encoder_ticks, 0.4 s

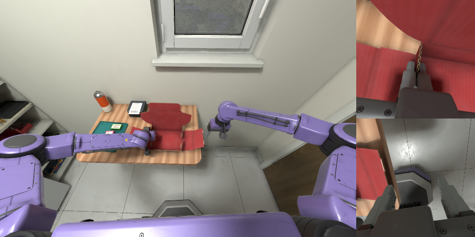R joints 95 54 69 105 -65 -82 73, 489 -223 79, 1 8 -100, -1 -100 -8, 73. L joints 84 45 64 112 -137 -64 109, 549 147 35, 67 -6 -74, -10 -100 0, 6. Torso joints 723. Base. Camera 123 -4 676, 64 -2 -77, -4 -100 0
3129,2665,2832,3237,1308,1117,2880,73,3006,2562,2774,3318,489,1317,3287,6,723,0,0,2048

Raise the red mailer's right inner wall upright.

3086,2646,2853,3219,1304,1207,2887,73,3001,2553,2771,3300,496,1329,3279,0,723,0,0,2048
